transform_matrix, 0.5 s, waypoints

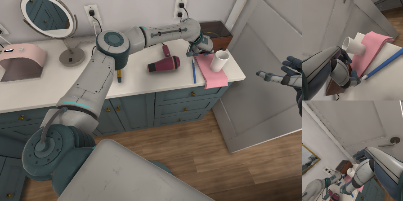R 520 -146 321, 54 80 -28, 83 -56 0, 93, tips 15 -10 122, 21 103 119, 4 105 123, -13 105 119, -28 101 98. L 754 79 89, 34 14 -93, -47 88 -4, 10, tips 17 -27 104, 18 -68 105, 6 -37 87, -9 -31 78, -19 -32 70. Camera 109 32 605, 44 24 -86, 48 -88 0
right matrix: 0.162 0.829 0.535 0.520 0.232 -0.559 0.796 -0.146 0.959 -0.005 -0.283 0.321; gripper: 0.093; thumb: 0.015 -0.010 0.122; index: 0.021 0.103 0.119; middle: 0.004 0.105 0.123; ring: -0.013 0.105 0.119; little: -0.028 0.101 0.098
left matrix: -0.816 -0.468 0.341 0.754 -0.450 0.883 0.135 0.079 -0.364 -0.043 -0.930 0.089; gripper: 0.010; thumb: 0.017 -0.027 0.104; index: 0.018 -0.068 0.105; middle: 0.006 -0.037 0.087; ring: -0.009 -0.031 0.078; little: -0.019 -0.032 0.070

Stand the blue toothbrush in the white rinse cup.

right matrix: 0.161 0.830 0.533 0.520 0.233 -0.557 0.797 -0.146 0.959 -0.005 -0.283 0.321
left matrix: -0.850 -0.373 0.373 0.753 -0.334 0.928 0.166 0.084 -0.408 0.017 -0.913 0.075; thumb: 0.018 -0.027 0.104; index: 0.017 -0.068 0.105; little: -0.018 -0.032 0.071
